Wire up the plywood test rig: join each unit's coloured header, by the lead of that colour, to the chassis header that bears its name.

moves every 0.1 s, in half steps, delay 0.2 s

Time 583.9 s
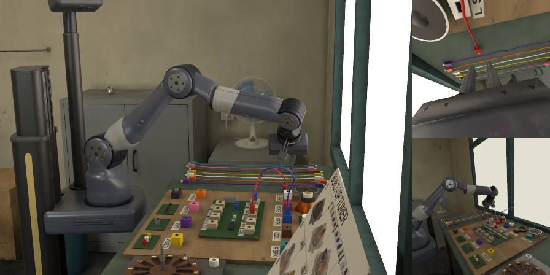C513 R560617651502582558400499504024e482545647

R500528506
R500512503
hold
hold
hold
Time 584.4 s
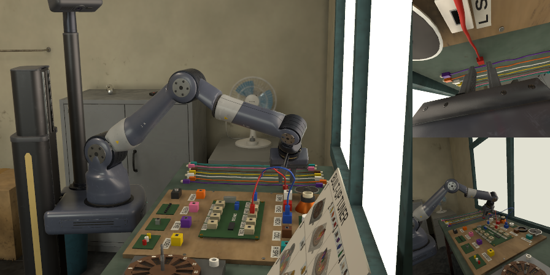C513 R561627654502582558400499504024e486549648

R497504503493504498500
R497510508489510497500
R500516514
R501522516497502500500
R500522514
R500516511
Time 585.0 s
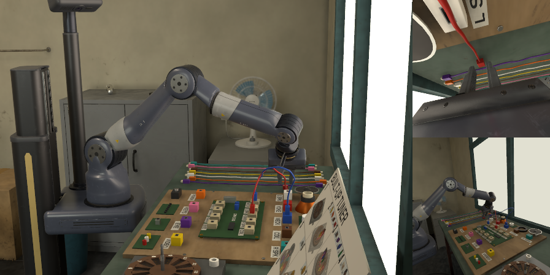C513 R561629655505584553400501508024e484546650

R498510507
R498504504
hold
hold
R497498500500500500476
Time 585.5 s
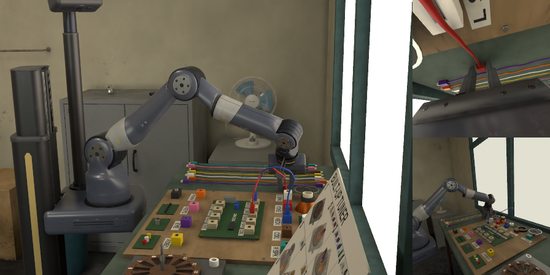C513 R561633658505585553400500508024e485547651

hold
hold
hold
R500498500
hold
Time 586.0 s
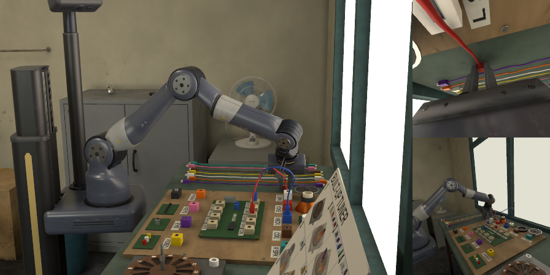C513 R561633658505585553400500508015e485547651

hold
hold
R497488500
R497472500
R497438500500500497500
R497406500497496494500
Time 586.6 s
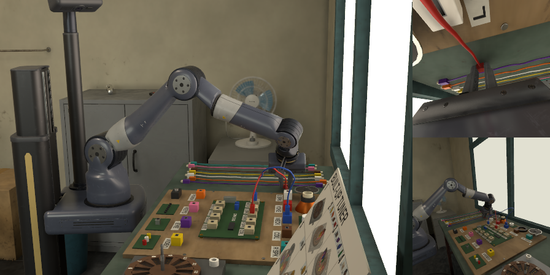C513 R561632658505585553400500508015e485547651

R499384499492488480500
R499376499486478464500
R496384490476468454500
R496394476470462448500
R493416449466462449500
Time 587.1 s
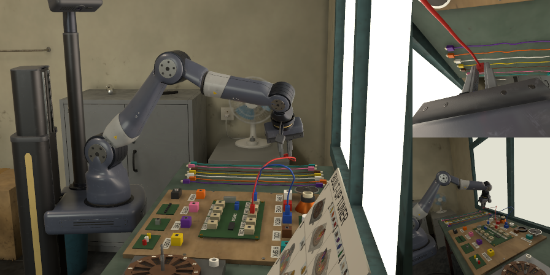C513 R561604657516587547402520495015e475536654

R488434423462462451500
R487452408459462453500
R487464399455462455500
R488478396450462459500
R486488395449464463500
